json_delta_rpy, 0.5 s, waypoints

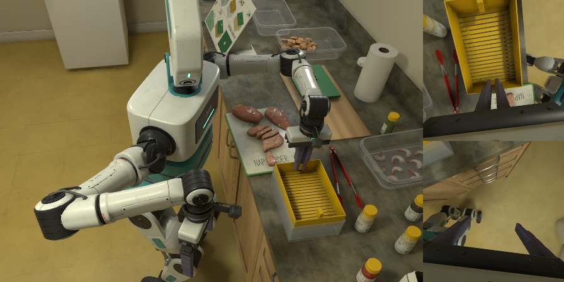R 269 -395 159, 0 0 -100, 0 -100 0, 128. L 463 26 110, 0 0 -100, -88 -47 0, 11. Base. Camera 451 -846 1048, -23 66 -71, 94 34 2

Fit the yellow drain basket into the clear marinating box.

{"left": {"position": {"x": -0.1, "y": 0.0, "z": -46.3}, "rotation": {"roll": -0.2, "pitch": -0.1, "yaw": 0.0}, "grip": 0.00}, "base": {"forward": -0.1, "left": 0.0, "turn_left": 0.0}}
